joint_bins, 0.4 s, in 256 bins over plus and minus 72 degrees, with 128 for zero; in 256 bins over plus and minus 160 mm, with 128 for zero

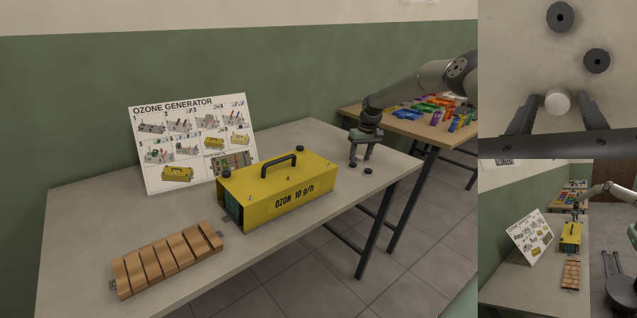R joints 41 69 15 56 -17 57 3, 605 -389 14, 0 0 -100, 48 88 -1, 52. Torso joints 574. Base. Camera 129 468 511, 74 -44 -51, -52 -85 -1

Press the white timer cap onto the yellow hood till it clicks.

128 128 128 128 128 128 128 1 128 128 128 128
